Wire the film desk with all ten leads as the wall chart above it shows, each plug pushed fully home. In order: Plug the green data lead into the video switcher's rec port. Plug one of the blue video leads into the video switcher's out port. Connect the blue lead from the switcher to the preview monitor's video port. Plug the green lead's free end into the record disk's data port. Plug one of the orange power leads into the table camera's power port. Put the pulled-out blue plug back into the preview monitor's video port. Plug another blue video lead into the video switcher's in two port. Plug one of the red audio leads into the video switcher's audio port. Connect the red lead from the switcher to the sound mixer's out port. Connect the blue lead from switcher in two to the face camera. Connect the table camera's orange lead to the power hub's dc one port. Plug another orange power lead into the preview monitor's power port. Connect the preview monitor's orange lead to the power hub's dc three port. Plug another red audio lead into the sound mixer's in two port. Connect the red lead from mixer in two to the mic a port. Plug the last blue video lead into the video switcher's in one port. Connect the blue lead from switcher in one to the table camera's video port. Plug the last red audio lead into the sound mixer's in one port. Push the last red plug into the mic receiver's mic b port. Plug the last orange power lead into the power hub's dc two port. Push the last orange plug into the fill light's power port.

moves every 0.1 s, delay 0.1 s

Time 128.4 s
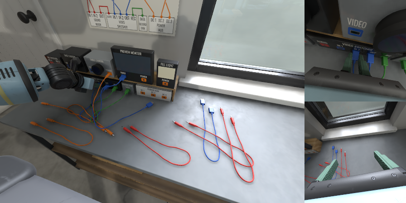C546 R610542290510571570599500485110e640535191 L429601379520572567596501470028e371542285 E517546

hold
hold
L500499498
L498489490501500499500
L495478479
L495469468500497500500
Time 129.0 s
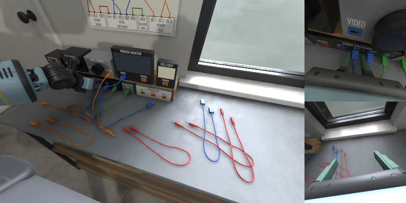C546 R610542290510571570599500485110e640535191 L428596374521571567596500470031e368541280 E517546

L500465460500494500500
L507465454500490500500
L515469450499486500500
L525478451499482500500
L533488454500478500500e521493534
